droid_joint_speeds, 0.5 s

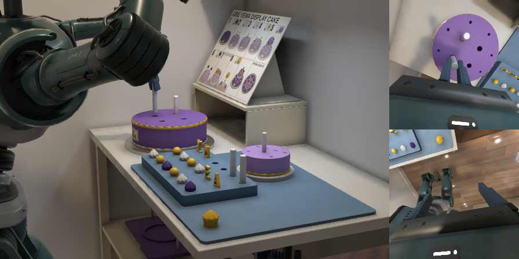R joints 128 69 -76 131 -43 115 -105, 231 -260 375, 0 0 -100, 0 -100 0, 110. L joints 93 76 -88 90 83 -82 30, 487 487 190, 24 7 -97, 27 -96 0, 15. Torso joints 405. Base. Camera -88 -1372 557, 35 90 -26, 93 -36 -1

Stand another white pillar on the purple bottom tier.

[0.00, 0.00, 0.00, 0.00, 0.00, 0.00, 0.00, 0.00, -0.08, 0.01, -0.03, 0.03, -0.04, 0.10, 0.03, 1.00, 0.000, 0.000, 0.000, 0.000]
